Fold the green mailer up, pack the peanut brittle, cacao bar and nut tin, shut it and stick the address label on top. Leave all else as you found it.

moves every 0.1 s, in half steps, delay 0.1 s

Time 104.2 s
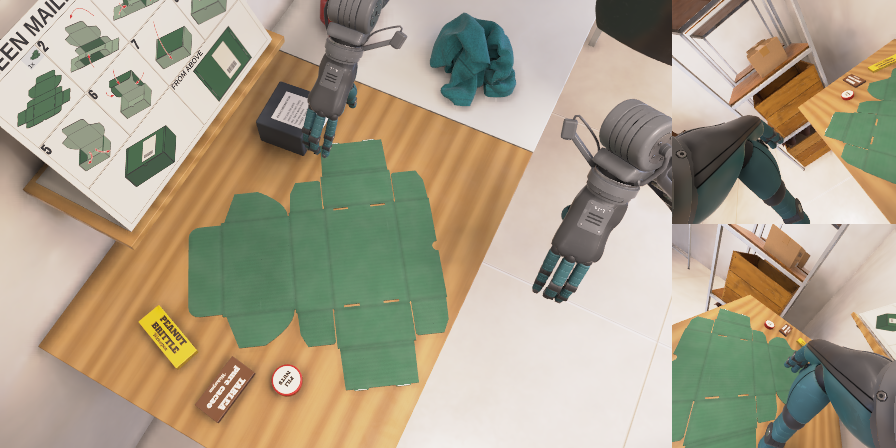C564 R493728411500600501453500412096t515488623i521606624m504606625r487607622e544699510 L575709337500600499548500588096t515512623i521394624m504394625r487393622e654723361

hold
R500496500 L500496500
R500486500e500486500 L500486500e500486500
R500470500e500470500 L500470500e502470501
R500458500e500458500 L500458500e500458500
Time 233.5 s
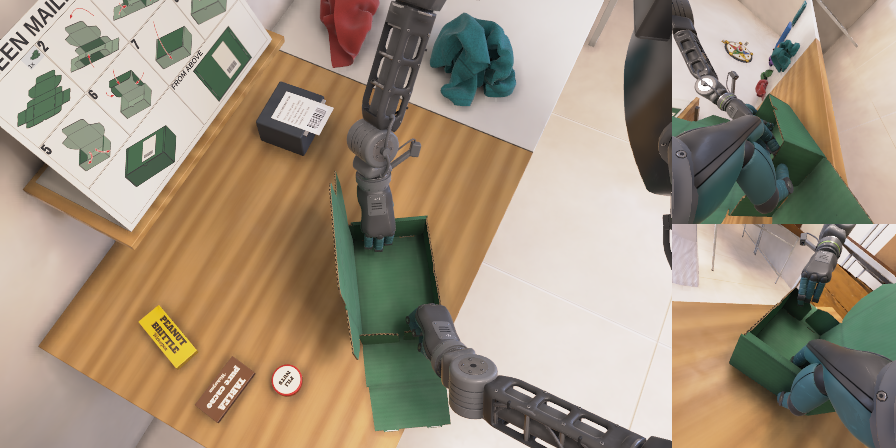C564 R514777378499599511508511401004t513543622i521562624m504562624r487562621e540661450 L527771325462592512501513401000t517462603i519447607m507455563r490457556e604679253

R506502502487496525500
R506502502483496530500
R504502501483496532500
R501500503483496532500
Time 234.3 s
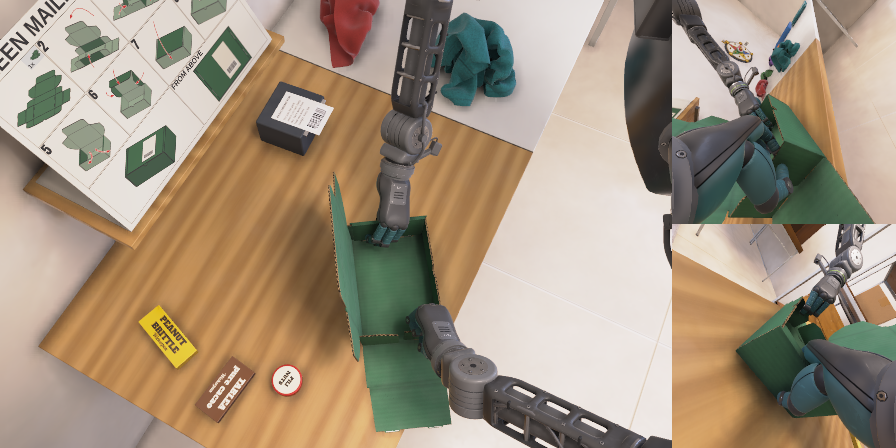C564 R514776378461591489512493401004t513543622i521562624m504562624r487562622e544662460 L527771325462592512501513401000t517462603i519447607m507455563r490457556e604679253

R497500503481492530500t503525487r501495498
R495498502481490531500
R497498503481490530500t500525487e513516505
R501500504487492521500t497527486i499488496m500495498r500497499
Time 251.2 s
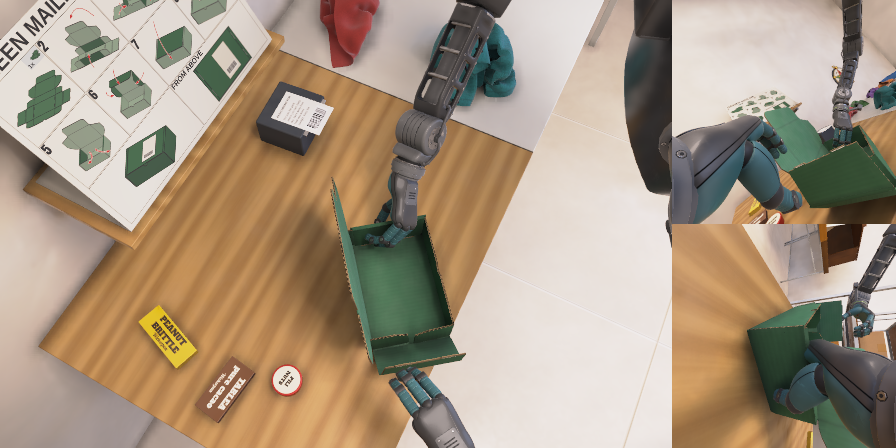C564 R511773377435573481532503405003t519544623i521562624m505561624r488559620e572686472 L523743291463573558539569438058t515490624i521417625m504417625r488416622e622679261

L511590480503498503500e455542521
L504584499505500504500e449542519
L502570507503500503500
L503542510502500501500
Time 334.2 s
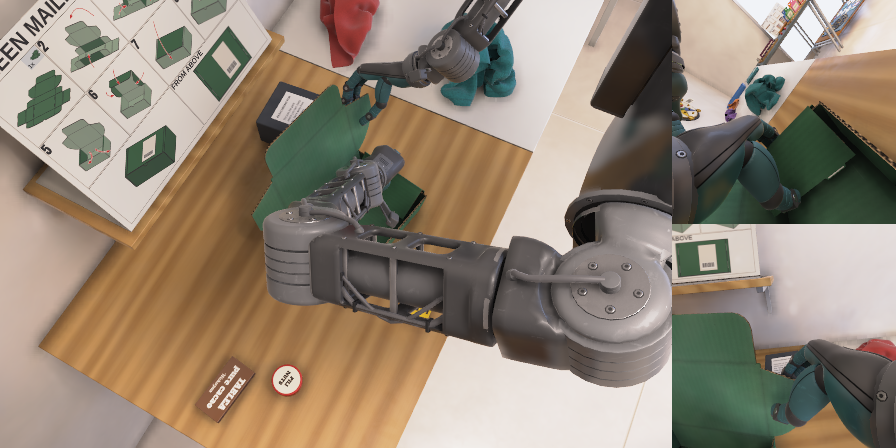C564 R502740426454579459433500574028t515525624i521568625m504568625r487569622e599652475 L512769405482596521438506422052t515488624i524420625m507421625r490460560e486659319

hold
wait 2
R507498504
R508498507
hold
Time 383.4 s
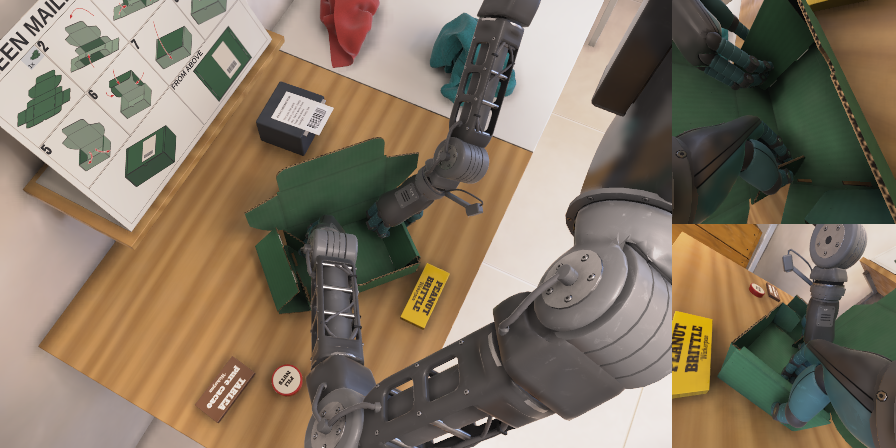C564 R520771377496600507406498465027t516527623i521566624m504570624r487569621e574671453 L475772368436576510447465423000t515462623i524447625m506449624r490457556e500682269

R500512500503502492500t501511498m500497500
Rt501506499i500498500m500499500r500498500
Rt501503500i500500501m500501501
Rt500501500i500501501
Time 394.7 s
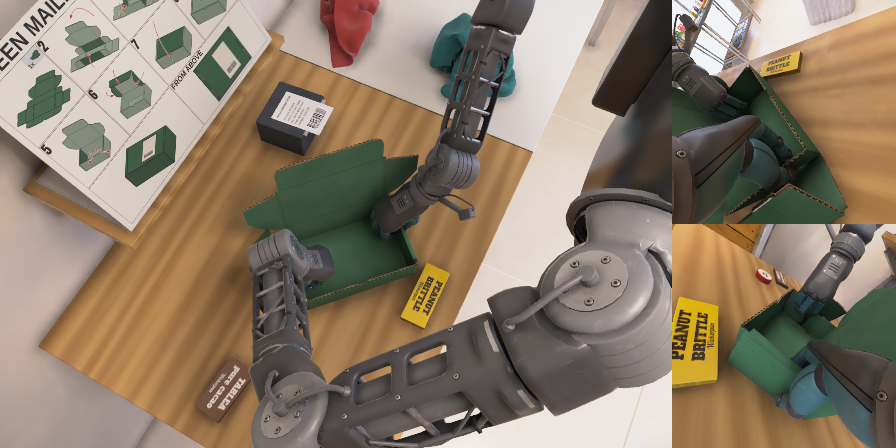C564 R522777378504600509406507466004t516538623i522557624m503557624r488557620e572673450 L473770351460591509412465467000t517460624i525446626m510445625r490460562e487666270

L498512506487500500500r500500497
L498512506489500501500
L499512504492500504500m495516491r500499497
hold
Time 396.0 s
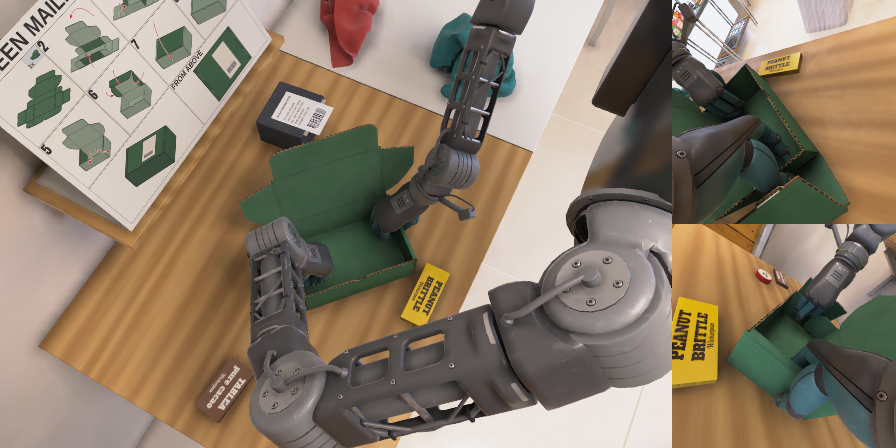C564 R522777378504600509406507466004t516538623i522557624m503557624r488556620e572673450 L472771352461592501412463470012t515466625i524440626m510439625r490459559e486667276

L495496513502500501500t500503500i500496500m497498501r500500504
L492494525t500499500r500500503
Ri498486495r500495498 L490492530502502501500i500501500
L489492532504502501500
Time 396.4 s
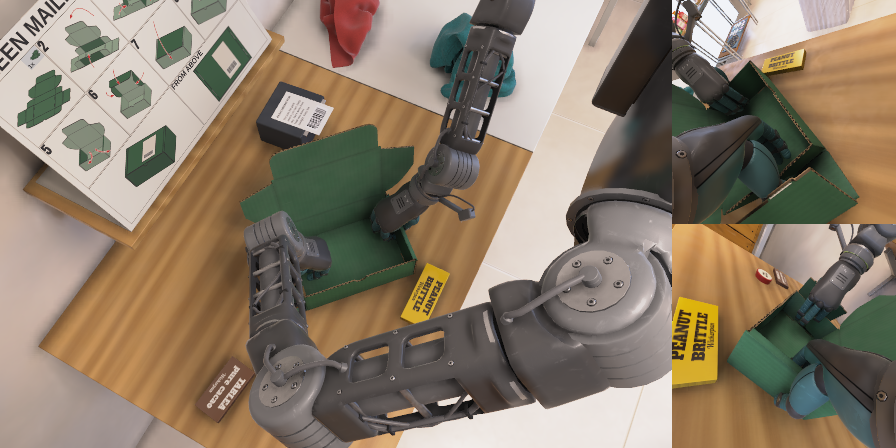C564 R522777378504600509406507466004t516538623i522557624m503557624r488556620e572673450 L471770355460592502412463470032t515477624i524429626m507430626r490460565e486667278

L490492530
L490494530502502501500
L489494532504502501500
Rr501494497 L490494528
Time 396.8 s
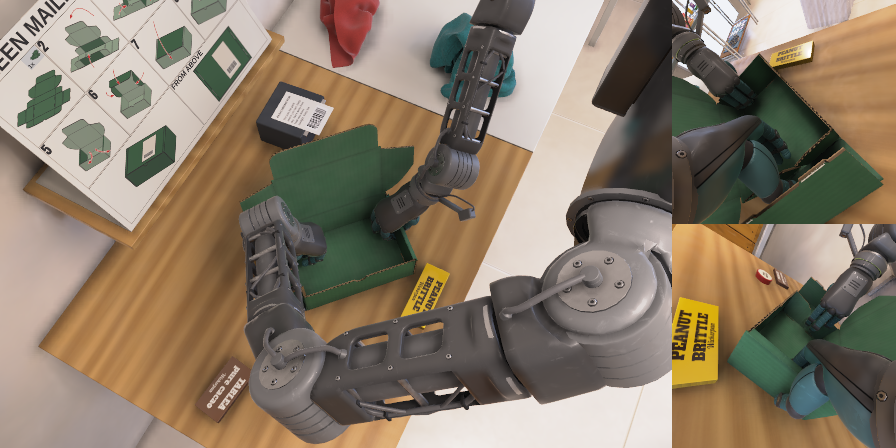C564 R522777378504600509406507466004t516538623i520557624m503557624r488556620e572673450 L469768362460591505412463471031t515476624i524430625m507430626r490460566e486667283

L494494519
hold
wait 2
Lt500496500i500505500m500506500
hold
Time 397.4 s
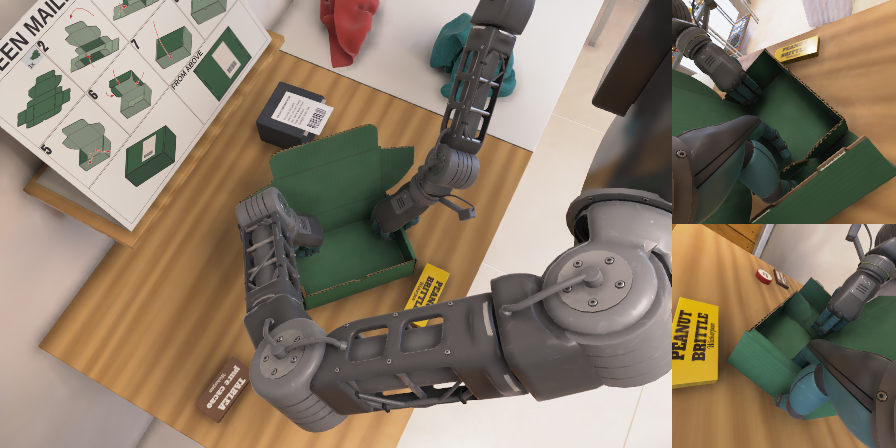C564 R522777378504600509406507466004t516538623i520557624m503557624r488556620e572673450 L468767365460591506412463470031t515476624i524430625m507430626r490460566e486668286

Li500505500m500506500
Lt500497500i500505500m500506500
Lt500497500i500505500m500506500
Lt500497500i500505500m500506500
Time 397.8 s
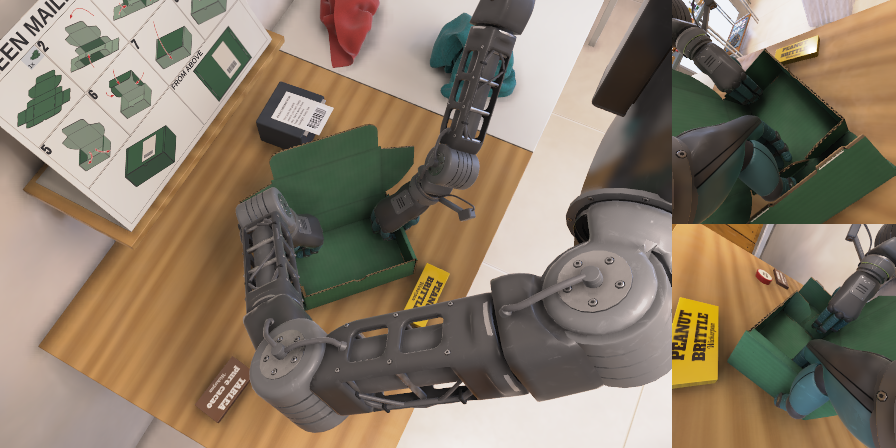C564 R522777378504600509406507466004t516538623i520557624m503557624r488556620e572673450 L468767365460591506412463470022t515473624i524435625m507436626r490460566e486668286

Lt500496500i500505500m500506499
Lt500496500i500505500m500506499
Lt500496500i500505500m500506500
Lt500496500i500506500m500505500
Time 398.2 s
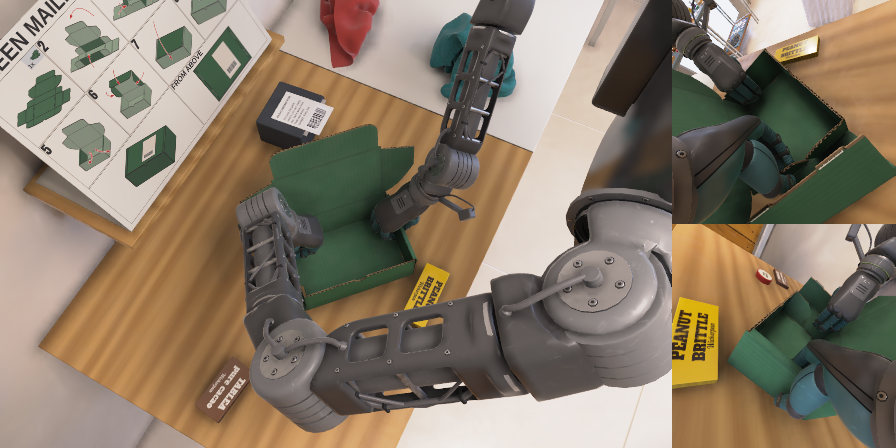C564 R522777378504600509406507466004t516538623i520557624m503557624r488556620e572673450 L468767365460591506412463470010t515468624i524442626m507445625r490460566e486668286

Lt500496500i500506500
Lt500498500i500505500m500501500
Lt501489496i499505497m499506497r500500499
Lt502477490i497510494m498512493r500500497
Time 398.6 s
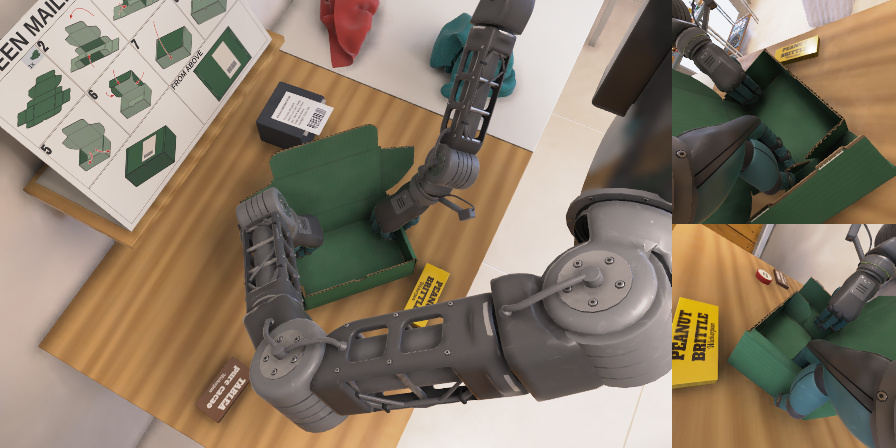C564 R522777378504600509406507466004t516538623i520557624m503557624r488556620e572673450 L468767365460591506412463470003t515466625i524448626m507448626r490460566e486668286

Lt504468484i496514492m498516490
Lt504470485i496513493r500500497
Lt504471486r500500497
hold
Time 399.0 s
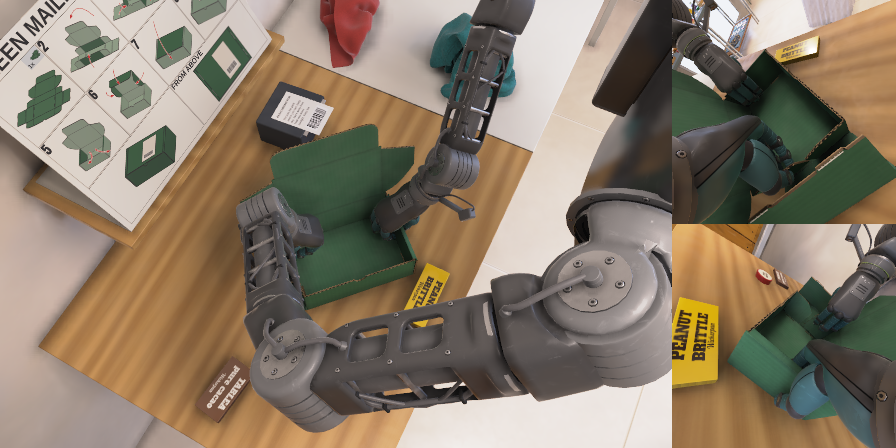C564 R522777378504600509406506466004t516538623i520557624m503557624r488556620e572673450 L468767365460591506412463470000t516463623i523449624m505449625r490460563e486668286

Li499513494m499516490r500500497
hold
Lt502471486r500499497
hold
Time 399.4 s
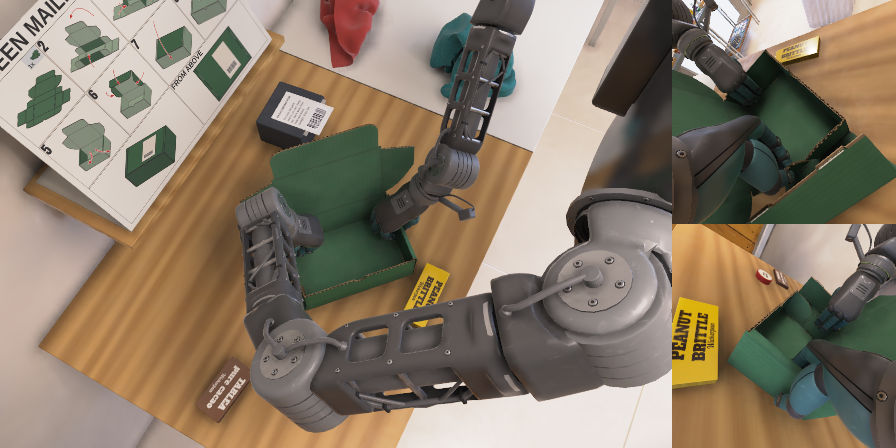C564 R522777378504600509406506466004t516538623i520557624m503557624r488556620e572673450 L468767365460592506412464470000t516463623i522449624m506449625r490460559e486668286

Rt502528486i499487494m501495498 Li497512495r500499498
hold
Lm499517490r500499499
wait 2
Ri501487496 Lt501471486r499499499
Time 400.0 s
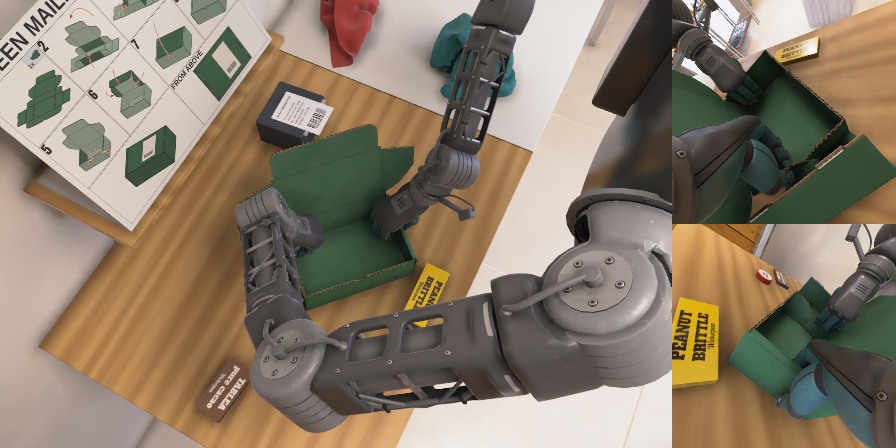C564 R522777377504600509406507466004t515538623i519557624m504557624r488556620e572673450 L468767365460592506412464470000t516463623i522449624m506449625r490458557e486668286

L501504498503502503500
L501506496507502504500
L501510492511504504500
L501514490513504505500
L503516491513504505500
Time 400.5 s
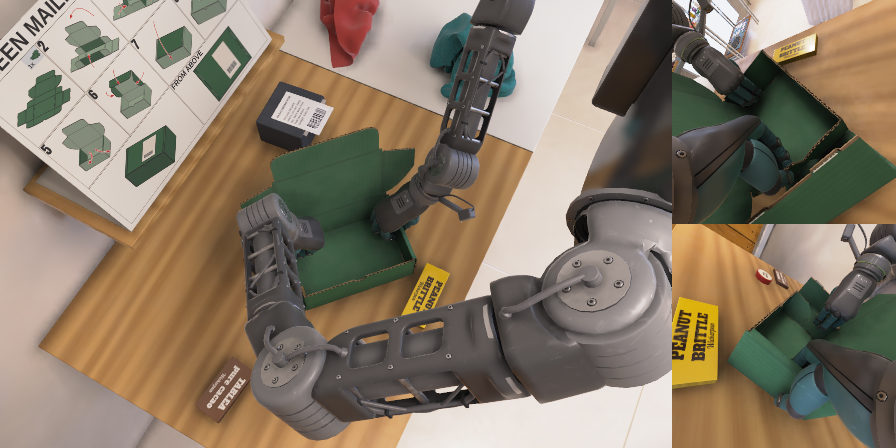C564 R522777378504600509406506466004t515538623i521557625m504557624r488556620e572673450 L468768365460591511411464470000t515463623i522449624m505450625r489457556e486668283

L503516492513504505500
L502516494513504506500
L502516494509504505500
L502516494506502502500t501470486i499510496
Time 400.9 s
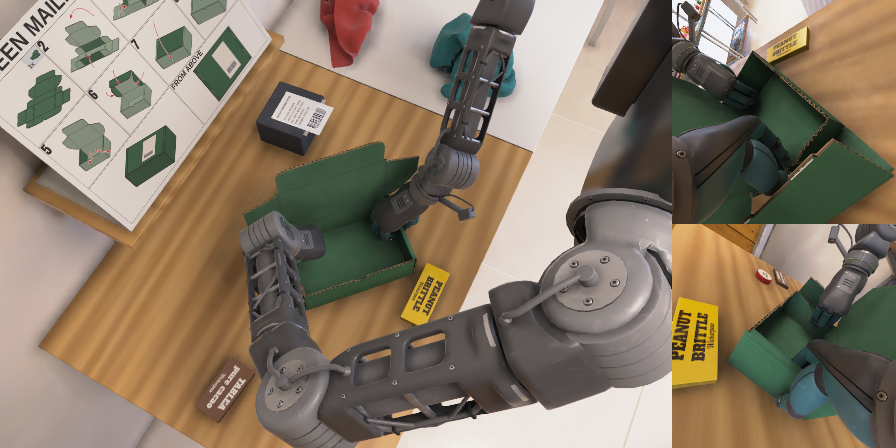C564 R522777378504600509406507466004t515538623i521557625m504557624r488556620e572673450 L468769363458588521411465469000t515463623i522450624m505450625r489457556e488669277

hold
hold
Lt505469486i497512494m499514492
hold
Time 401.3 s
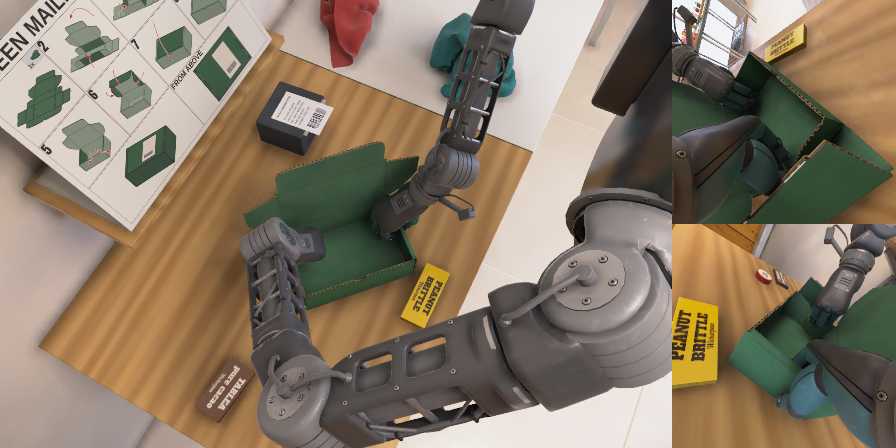C564 R522777378504600509406507466004t515538623i521557625m504557624r488556620e572673450 L468769363457587525411466469000t514464623i523451624m505451624r489457556e488669276

hold
R502506501t503528487i499486494
R500510500
R500512500
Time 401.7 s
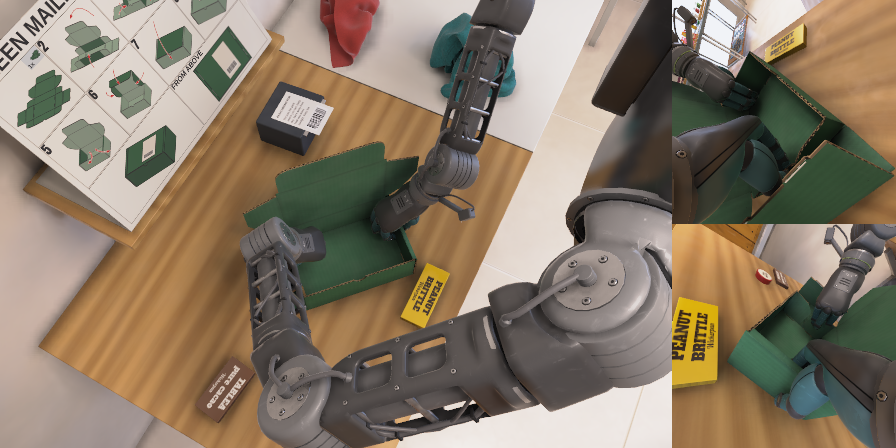C564 R522777378504600509406506466004t515538623i521557625m504557624r488556620e572673450 L468769364458587525411466469000t515464624i519451624m507450625r489457556e488670276

R502514501
R502516501
R502518501t504529486i499485494m500494498r500500501
R502520501
R502522501
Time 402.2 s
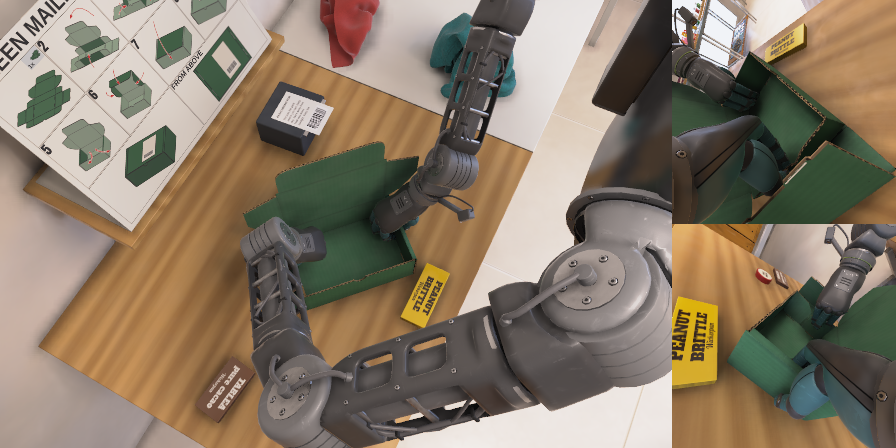C564 R521777377504600509406506466003t515537623i521556624m504556623r488556620e572673450 L469769364458587525411466469000t515464624i519451624m507451625r489457556e488669276

R504522501
R504522501r500498499
hold
hold
R506520502505498510500e509516492
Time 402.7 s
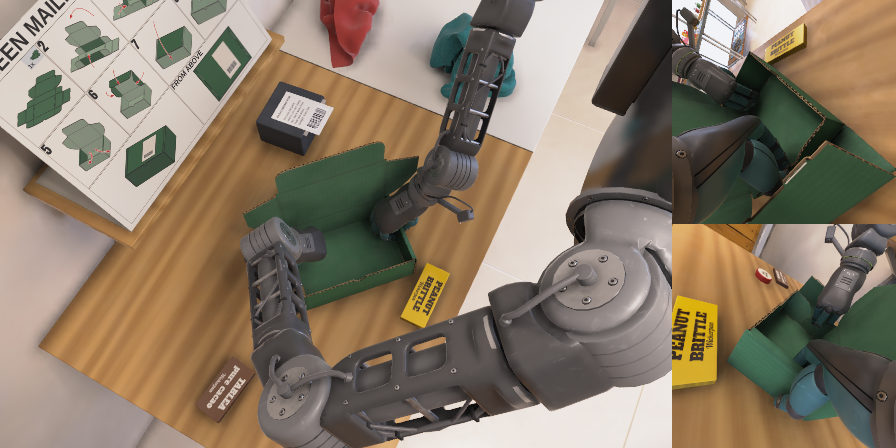C564 R521778377503600509406506466003t515537623i521555624m504555623r488555620e572674449 L469769364458587525411466469000t515464624i519451624m507451625r489457556e488670276

R508518501509498522500
R509518499512496527500
R507516498514496528500
R507516498515494530500
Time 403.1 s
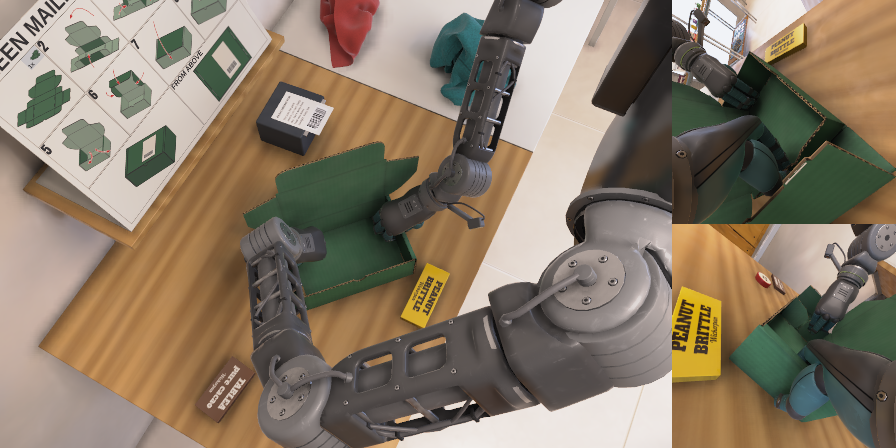C564 R521778377488598515407494465003t515537623i521555624m504556624r488556620e576677449 L469769364458587525411466469000t515464624i519451624m507451625r489457556e488670276

R507516498515494530500e519530481
R505516498515492530500e513526479
R505514498516492529500e513524479
R504514499516492527500e512522479
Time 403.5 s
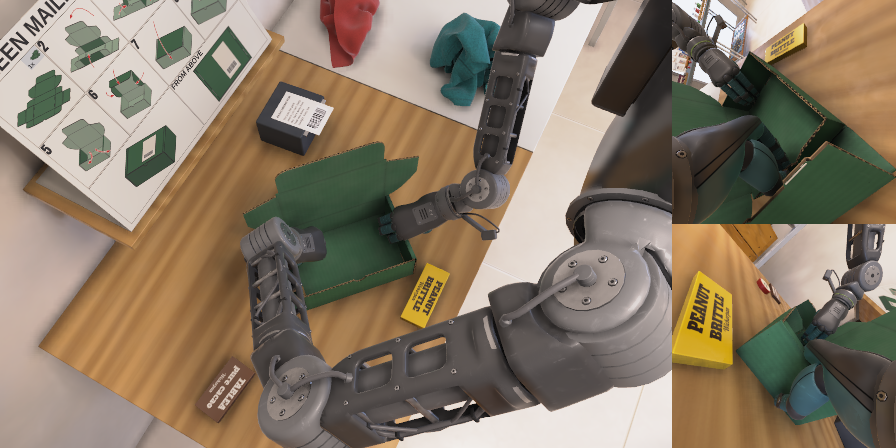C564 R522778378466591524411478459004t515537623i521556624m504556624r488557621e580683446 L469769364458587525411466469000t515464624i519451624m507451625r489457556e488670276

R505514498516490527500
R508516496512490521500
hold
R510518495
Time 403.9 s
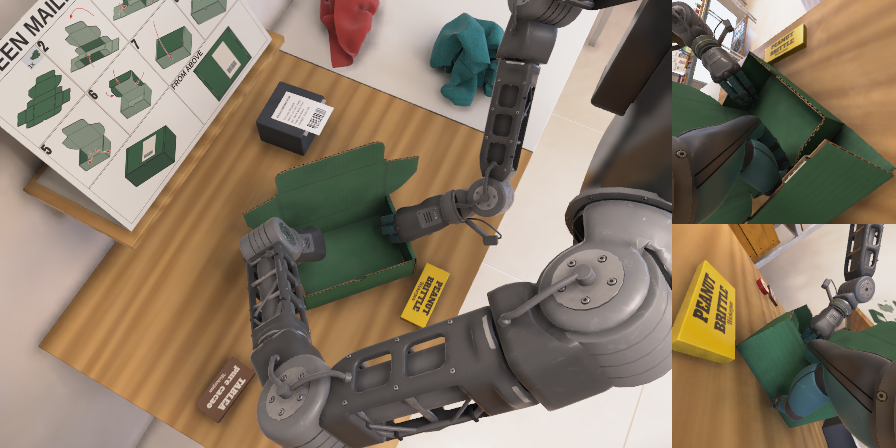C564 R521777378459586529414474457005t519534624i521553624m504554623r488555620e581685444 L468769364458587525411466469000t515464624i519451624m507451625r489457556e488670276

hold
hold
R510518495511490517500t500528489i499491496m501498499
R510518497515490518500t499525491i499493497m501499499r500500501
R510518497517490518500t498522492i499495497m500500499
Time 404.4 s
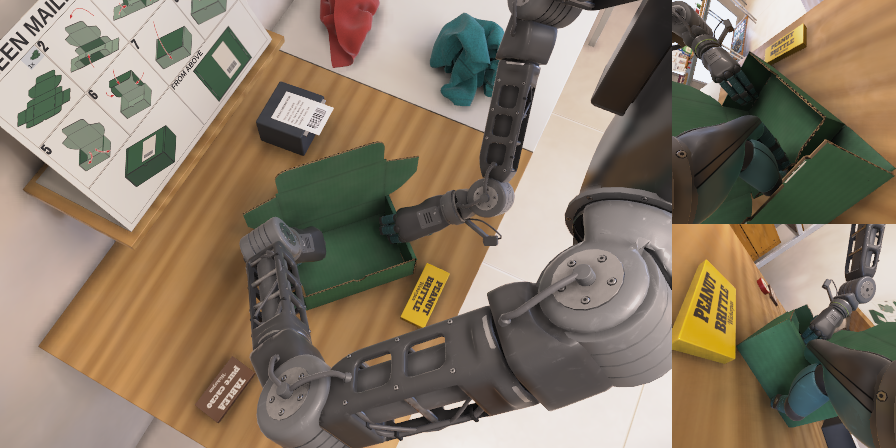C564 R521777378459586531414474457005t519534624i521553624m504554623r488555620e581685444 L468769364458587525411466469000t515464624i519451624m507451625r489457556e488670276

R510520497519490519500t498520493i499496498m500501500
R510520497521490520500t497519494r500499500
R510520497519490517500t497519494i500497499
R510522497t496519494
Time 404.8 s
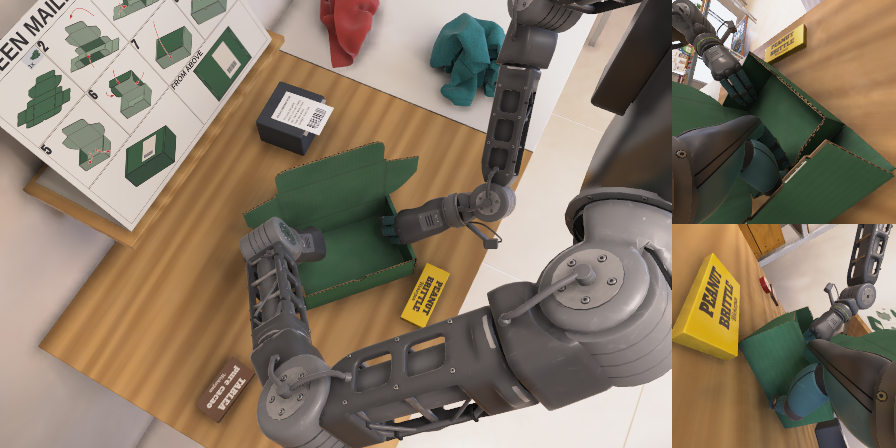C564 R521777378456582535415474454008t521532624i520554623m504555623r488555621e581686442 L468769364458587525411466469000t515464624i519451624m507451625r489457556e488670276

R511524498514492513500t495519494i500497499m500501500
Rt496518494
hold
Ri500498499
Rt495518495
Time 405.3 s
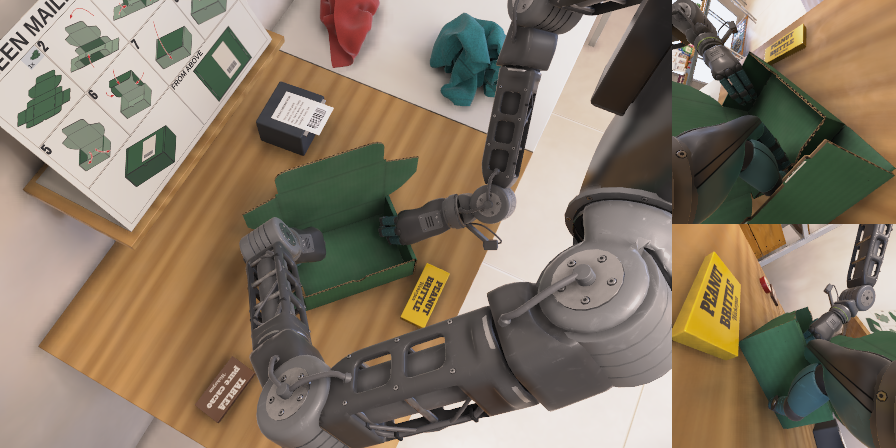C564 R520777378455582536415473454009t521531625i521554623m504556623r488555621e581687442 L468769363458587525411466469000t515464624i519451624m507451625r489457556e488670275

Ri500498500
hold
Rt496521493i500495499m500499500r500499500
R513520498t498532487i499489495m500496498r500498499 L503512499
R513516498516494508500t498536484i499487494m500495498r500497499
R511516498 L502510501
R510516497518494510500t498535484 L502508501
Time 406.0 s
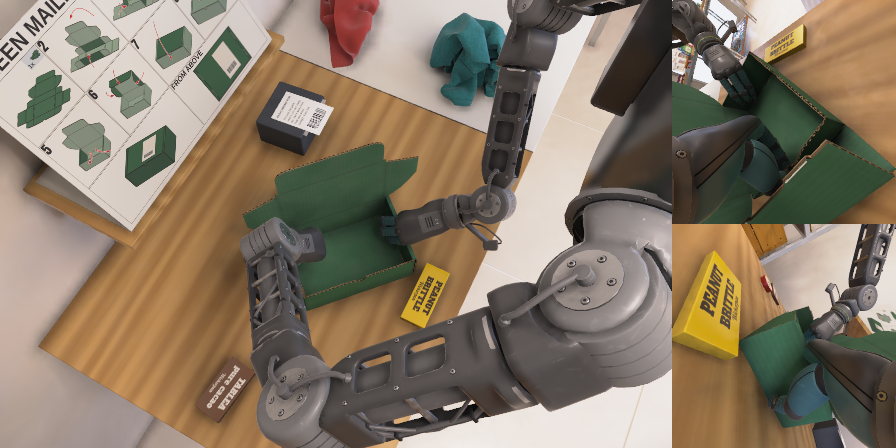C564 R520777378456582537415475454006t522533624i520553623m504554623r488554621e581687442 L468769363458587525411466469000t515464624i519451624m507451625r489457556e488670276

R510516497521494512500
R510516497527494513500
R510518497528494516500
R510520495530494517500e494520462
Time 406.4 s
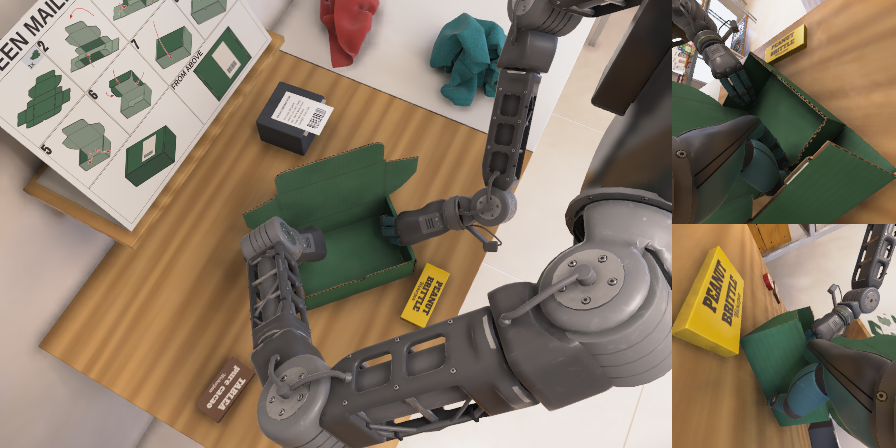C564 R520776379455579541415476453006t525533624i520553623m504554623r488554621e581687441 L469769363458587525411466469000t516464624i519451624m507451625r489457556e488669276

R510522495533494515500
R510524495533494515500
R510526495533494515500
R510528495535494514500e510530457
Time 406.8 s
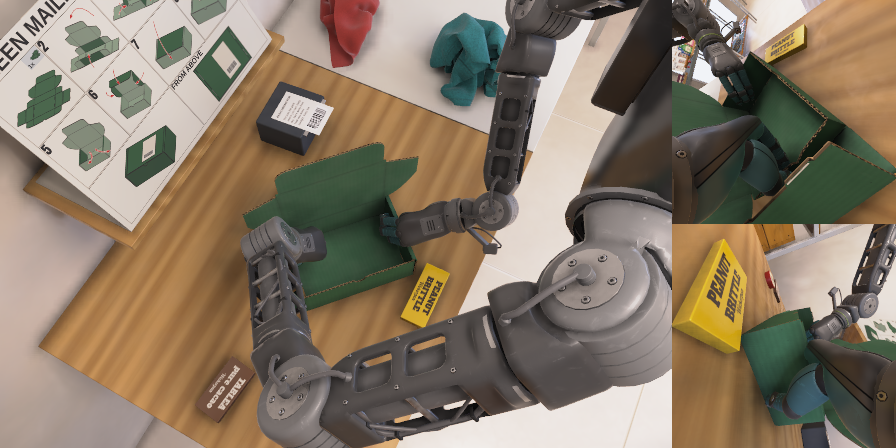C564 R520775379453575546416476452006t527532624i520553623m504554623r488554621e580688439 L469769363458587525411466469000t516464624i519451624m507451625r489457556e488669276

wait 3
R511530493530494512500
Rt492532486i500491496m500498499
R510530495528494512500t492530488i500492497m500499499
R508530494526494509500t492529488i500493497
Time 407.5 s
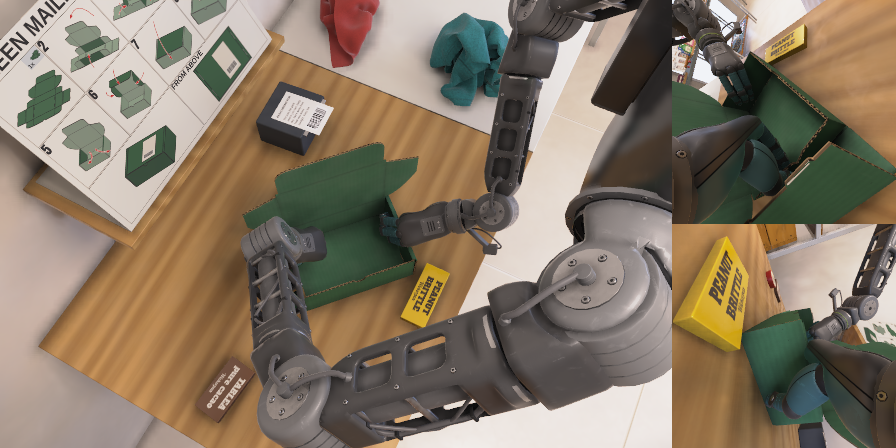C564 R520775379452574547416476451006t527532624i520552623m504553623r488554621e581689439 L469769363458587525411466469000t516464624i519451624m507451625r489457556e488669275

R508530494525496508500t492528489
R508530494523498508500t492527490i500494498m500499500 L498508499
R508530496523498506500
R508530496524498504500t492526490m500499500
